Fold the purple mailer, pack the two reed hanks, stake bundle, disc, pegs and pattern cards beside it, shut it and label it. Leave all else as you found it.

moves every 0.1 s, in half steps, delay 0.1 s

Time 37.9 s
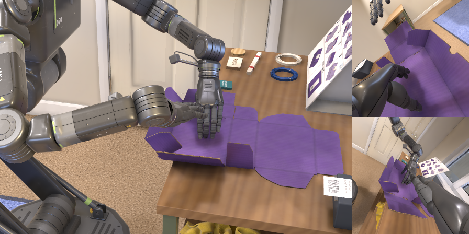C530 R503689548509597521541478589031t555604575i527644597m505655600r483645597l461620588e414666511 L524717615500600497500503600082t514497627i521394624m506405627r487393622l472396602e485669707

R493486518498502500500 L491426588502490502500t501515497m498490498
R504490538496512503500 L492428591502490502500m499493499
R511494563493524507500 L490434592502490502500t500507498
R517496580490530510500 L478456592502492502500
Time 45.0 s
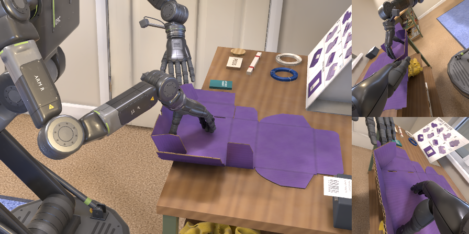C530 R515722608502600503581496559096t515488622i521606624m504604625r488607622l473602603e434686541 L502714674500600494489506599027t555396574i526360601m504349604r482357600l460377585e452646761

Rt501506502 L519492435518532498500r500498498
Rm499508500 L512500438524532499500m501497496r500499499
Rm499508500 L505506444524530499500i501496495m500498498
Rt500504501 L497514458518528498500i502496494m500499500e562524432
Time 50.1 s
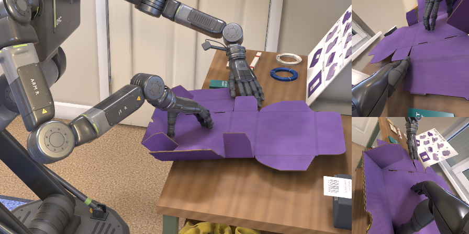C530 R514722608520598497579486559096t515489623i521606624m503609624r488607622l472603603e428689540 L553730670496599485467513593027t555396574i526358599m504350606r482355598l460377585e478666729

R501524494505500525500m502494501 L495496503i501498496m500496495
R499524494505498525500m501494502 L495490503i501497495m500495493
R497524495504498520500 L493478493i501496494m500496495
R495522495502500512500m501493502 L490464480i501496494
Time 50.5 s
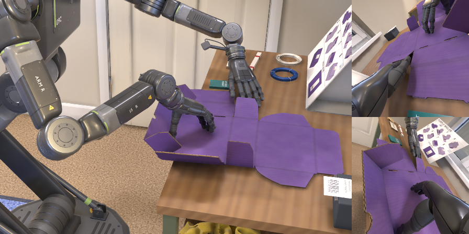C530 R515722608504600500581497559096t516489623i521606624m504608624r488607622l472603603e434686541 L553730670496599485467513593027t555396574i526359600m504350606r482355598l460377585e478665730

L487456466i501496493m500501500
L484458454i501497493m500497496
L484468444i502496492
Rm501493503 L485482438i502497492
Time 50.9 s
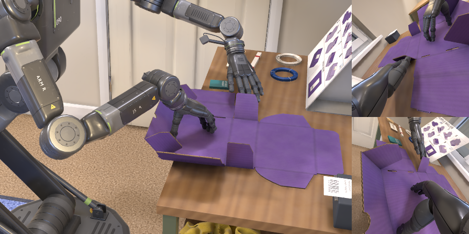C530 R515722608501600502581498559096t515490623i521606624m504608624r488607622l472603603e435686541 L551722664496599485467513593027t555396574i526357598m504352608r482355598l460377585e478663732

L487496435i502495492
Rm500492503 L487512437i501498497
L486528442i500499500
R491524498 L488540449i499502505m500496495
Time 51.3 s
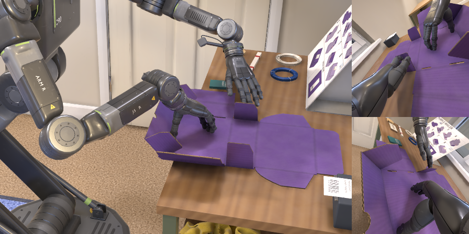C530 R515722608502600502581497558096t515490623i521606624m504608625r488607622l472603603e435686541 L549720652496599485467513593030t555396574i528354590m504350606r482355598l460377585e480664727

L490546461i499502506m501496494e517518443
Rm500492502 L493542475i499503505m501496494
Rm500491502 Lm501496494
L496500499m501497494
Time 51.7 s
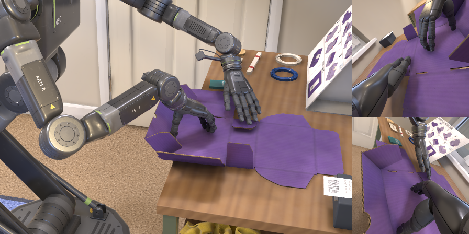C530 R515722608502600502581497559096t515490623i521606624m504607625r488607622l472603603e434686541 L548728644496599485467513593029t555396574i527355596m504349605r482355598l460377585e481667721

L497474507m501497495
L499448516m501498494
L503426526
L504418532502502500500m500499497
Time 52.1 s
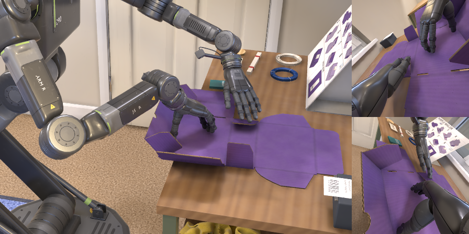C530 R515722608502600503581497559096t515489623i521606624m504607625r488607622l472603603e434686541 L548724645496599485467513593030t555396574i527357597m505346602r482355598l460377585e481666723

L507422525503508495500m500501502
Rm501491502 L511430512506514491500
L514446491509524486500
Rm501490502 L517456472511530483500m499500501
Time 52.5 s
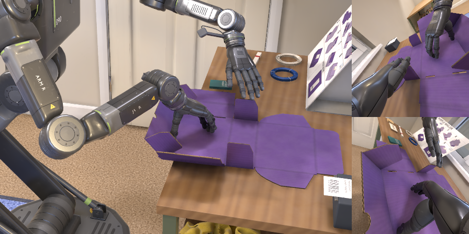C530 R515722608502600502581497559096t515490623i521606624m504607625r488607622l472603603e434686541 L550709650499599487472512595030t555396574i527357597m505347601r482355598l460377585e482659728

L519462463510532482500
L517464464512532481500
Rt500503500 L517464464512534479500
L514468469510530482500
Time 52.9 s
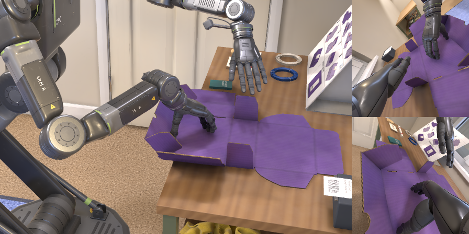C530 R515722608502600502581497559096t515489623i521606624m504607625r488607622l472603603e435686541 L554700644509599494494507600030t555396574i527357597m504346602r482355598l460377585e489655721

L508480480506518489500
Rt500504501
hold
hold
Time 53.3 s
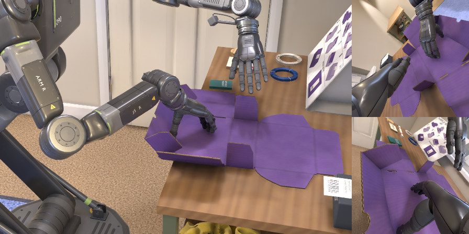C530 R515722608502600502581497559096t516489622i521606624m504607625r488607622l472603603e435686541 L557696640517598497509502600030t555396574i527357597m504347602r482355598l460377585e492652715

L496502501
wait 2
Rm500490503 Lt502500501i500500501
Lt516513508i499507508m501505504r500505505
Lt522541526i499516516m501518514r502533520l502515512
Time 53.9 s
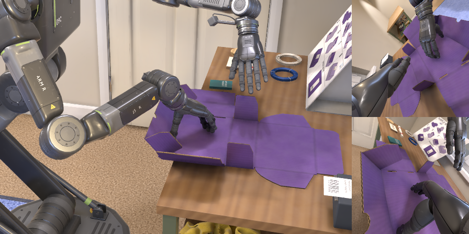C530 R515722608502600502581497559096t515489623i521606624m504607625r488607622l472603603e435686541 L557696640517598497509502600030t556396574i527357597m504347602r482355598l460377585e492652716

Rt500504501 Lt506570543i498531524m502533520r505582513l508552518
Lt467589543i498530520m502534517r507596472l517578493
Lt442578525m501529509r506567452l516565464
Lt451550507
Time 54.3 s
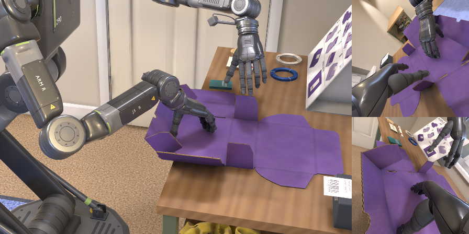C530 R515722608502600503581497559096t515489623i521606624m504607626r488607622l472603603e434686541 L557696640517598497509502600066t567462616i525385620m506378622r487437611l463432602e492652716

Lt477524497l506504478
Rm500490502 Lt493509498r500501494l501501494
Lt494503499r500499495l500500496
L498502498t495492501i500504500m500505500r500499496
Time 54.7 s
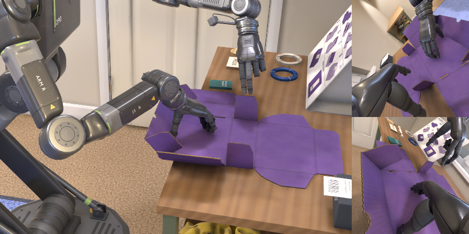C530 R515722608502600503581497559096t515489623i521606624m504607626r488607622l472603603e434686541 L557696640517598497509502600096t520511623i524395625m506393625r490461570l479461562e492652716

Rt500503500 L497508495500500502500t497485501i500510500m500511500
L498514490t499485501i500511500m500513500
Rt500504501m500489501 L500518488500500502500t499488500m500513501e514498458
L500518490500500502500t500488500i500508499m500513500
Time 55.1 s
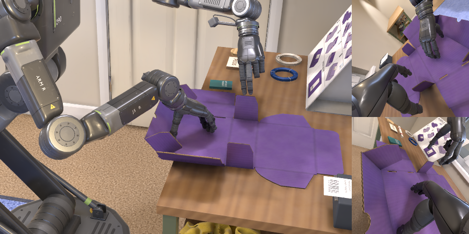C530 R515722608502600503581497559096t515489622i521606624m504607626r488607622l472603603e434686541 L557697639516599497509502600079t515499624i524406626m506403625r490460566l478461560e492652714

L500516490t500486500i500512500m500512500
L498516488500500502500t500487500i500513500m500512500
Rm501490502 L498516488t500491500i500513500m500512500
L500518490500500502500t500498500i500502500m500502500
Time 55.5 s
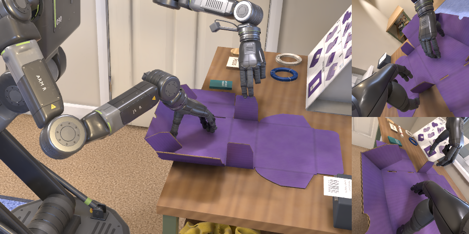C530 R515722609502600502581497559096t515488622i521606624m504606625r488607622l472603603e435686541 L558701637515599497509502600050t515484624i524418625m506419625r490460566l478461560e493652711

L500520492t500503500i500501500m500501500
Rm501490503 L499524494t500498500i500504500m500503500
Rt500504501 L498526498t501489498i500507499m500507499r500500499l501499499
L498530500t500499500i500501500m500501500l501500499
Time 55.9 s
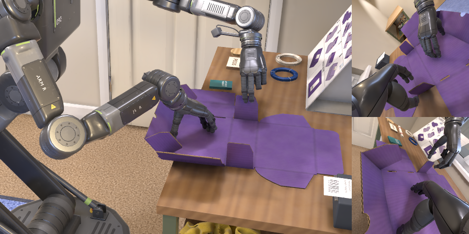C530 R515722609502600502581497559096t515489623i521606624m504606625r488607622l472603603e435686541 L558704635514599497509502600043t515482625i524424625m506424625r490460566l478461560e493654708

L500528498t500499500i500501500m500501500r500501500
L500526498t499503501r500500501
Lt500501500l500500501
L496506503
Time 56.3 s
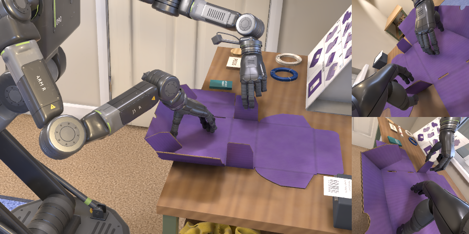C530 R515722608502600503581497559096t515489623i521606624m504607625r488607622l472603603e434686541 L559710634514599497509502600036t515478624i524427625m506427625r490460566l479461559e493656706

Rm500489502
hold
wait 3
L496498499
hold
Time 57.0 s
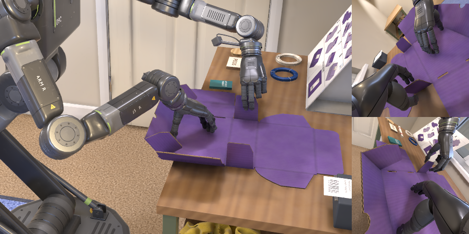C530 R515722608502600503581497559096t515489623i521606624m504606625r488607622l472603603e434686541 L559711635514599497509502600036t515479624i524428625m506428625r490460567l479461560e493657706

hold
hold
L496500501
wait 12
R491526496496500509500 L496500501502498500500t500499500i500501500m500501500
L498498502t500496500i500504500m500504500
R489530494 Lm500504500
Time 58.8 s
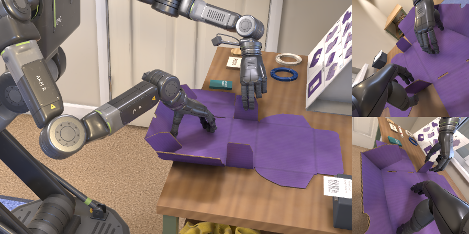C530 R515722609502600503581497559096t515489623i521606624m504606625r488607622l472603603e435686541 L559711635514599498509501600035t515479624i524428625m506428625r490460567l479461560e493656706

L498500502t500496500i500504500m500504500
R489532494496500511500 Lt500496500i500504500m500504500
R489534494 Lt500496500i500504500m500504500
R489536494 Lt500496500i500504500m500504500
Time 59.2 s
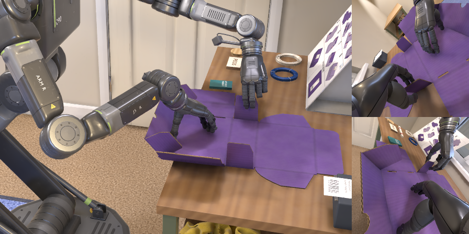C530 R515722609501600503581497559096t515489623i521606624m504606625r488607622l472603603e435686541 L559710635514599498508501600025t515473624i524434625m506434625r490460567l479461560e493656706

R489538494496500511500m501490503 Lt500496500i500504500m500504500
Lt500496500i500504500m500504500
R487540495 Lt500496500i500504500m500504500
R487542495 Lt500496500i500504500m500505500
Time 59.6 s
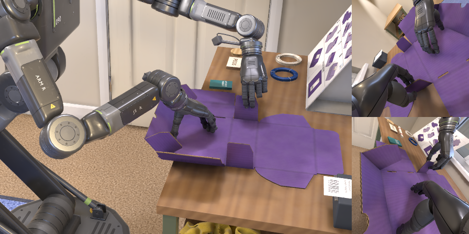C530 R515722609501600503581497559096t516489623i521606624m504606625r488607622l472603603e435686541 L559710635514599498508501600015t515469624i524439625m506439625r490460567l479461560e493656706

R487544495495500513500 Lt500496500i500504500m500505500
Lt500496500i500505500m500505500
Lt500496500i500505500m500505500
Rm500491504 Lt499496500i500505500m500505500
